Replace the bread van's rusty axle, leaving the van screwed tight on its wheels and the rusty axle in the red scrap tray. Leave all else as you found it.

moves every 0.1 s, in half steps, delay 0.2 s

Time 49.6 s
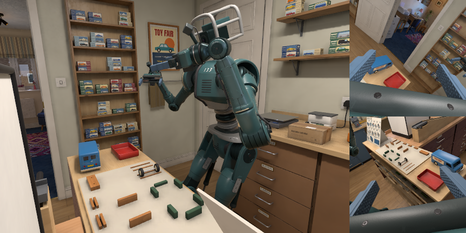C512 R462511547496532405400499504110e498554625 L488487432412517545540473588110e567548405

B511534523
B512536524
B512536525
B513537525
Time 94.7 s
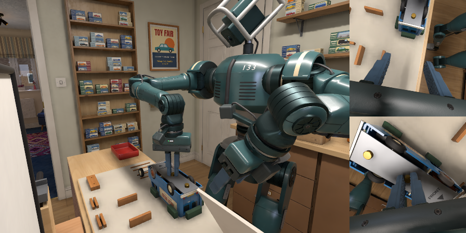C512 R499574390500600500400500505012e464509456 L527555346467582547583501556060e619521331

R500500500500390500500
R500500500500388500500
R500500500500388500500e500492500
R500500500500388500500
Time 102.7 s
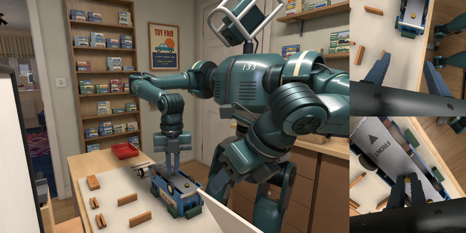C512 R499574390500600500599500513012e464507456 L527555346467582547583501556060e619521331

R500500500500592500500
R500500500500608500500
R500500500500612500500
R500500500500612500500
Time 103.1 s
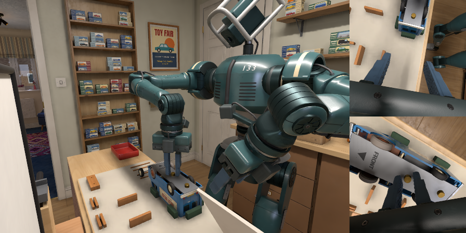C512 R499574390500600500594500465020e464506456 L527555346467582547583501556060e619521331

R500500500500612500500
R500500500500612500500
R500500500500612500500
R500500500500610500500
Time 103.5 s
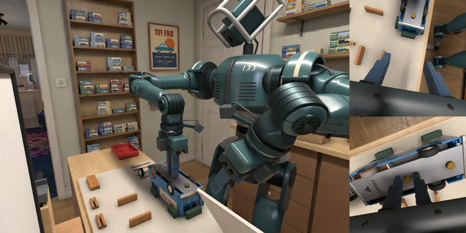C512 R499574390500600500546500411020e464507456 L527555346467582547583501556060e619521331

R500500500500610500500
R500500500498612500500
R500500500500612502500
R500500500500612500500
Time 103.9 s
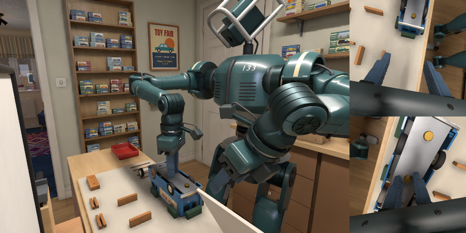C512 R499574390500600500455500411020e464507456 L527555346467582547583501556060e619521331

R500500500500612500500
R498500500500612500500
R500500500500610500500
R500500500500612500500
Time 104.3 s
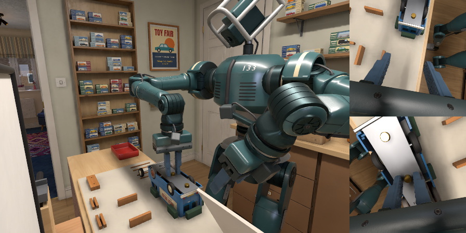C512 R499574390500600501403500474020e464508456 L527555346467582547583501556060e619521331

R500500500500612502500
R500500500500612502500
R502500500498610500500e500496500
R500500500498612500500
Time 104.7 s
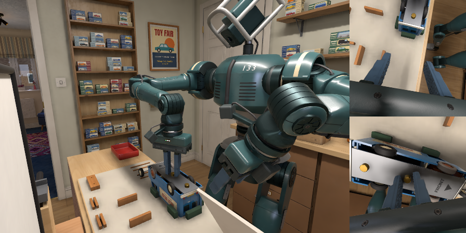C512 R499574390500600500416499554020e464510456 L527555346467582547583501556060e619521331

R500500500500612500500
R500502500500612500500
R500500500500612500500
R500500500500610500500
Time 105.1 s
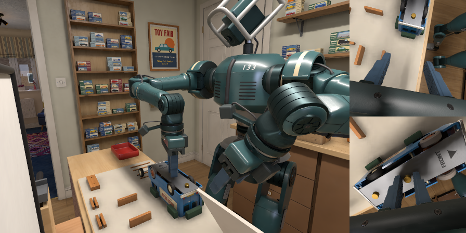C512 R499574390500600500484500599020e464510456 L527555346467582547583501556060e619521331

R500500500500602500480
R500500500500560500500
R500500500500506500500
R500500500500450500500
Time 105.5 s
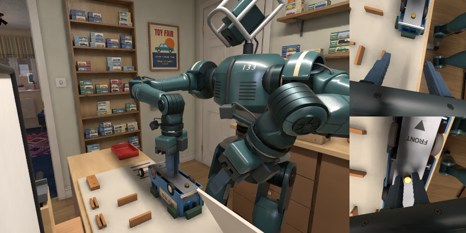C512 R499574390500600500557500582013e464511457 L527555346467582547583501556060e619521331

R500500500500408500500
R500500500500390500500
R500500500500388500500
R500500500500388500500
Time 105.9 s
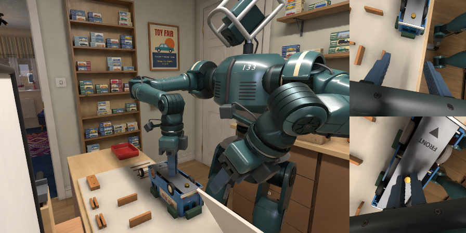C512 R499574390500600500516500599011e464511457 L527555346467582547583501556060e619521331

R500500500500388500500
R500500500500388500500
R500500500500390500500
R500500500500390500500
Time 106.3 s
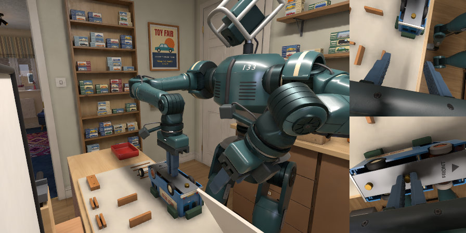C512 R499574390500600500437500578011e464510457 L527555346467582547583501556060e619521331

R500500500502388500500e500488498
R500500500502388500500
R500500500500388500500
R500500500500388500500
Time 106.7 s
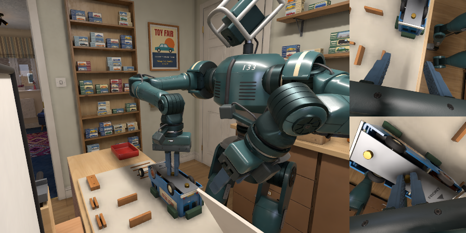C512 R499574390500600500400500505011e464509456 L527555346467582547583501556060e619521331

R500500500500388500500
R500500500500388500500
R500500500500388500500
R500500500500390500500
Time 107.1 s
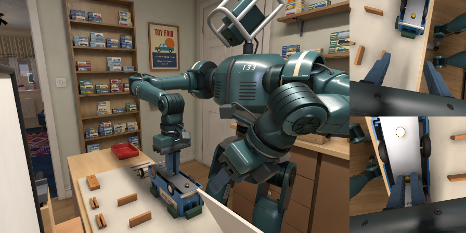C512 R499574390500600500429500429011e464508456 L527555346467582547583501556060e619521331

R500500500500390500500
R500500500500388500500
R500500500500388500500
R500500500500388500500
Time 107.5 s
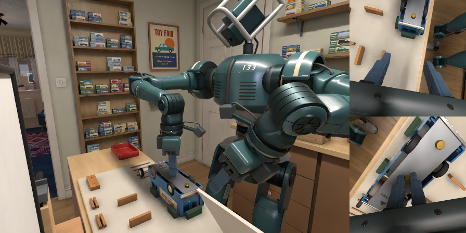C512 R499574390500600500505500400011e464508456 L527555346467582547583501556060e619521331

R500500500500388500500e500488498
R500500500500388500500
R500500500500388500500
R500500500500388500500
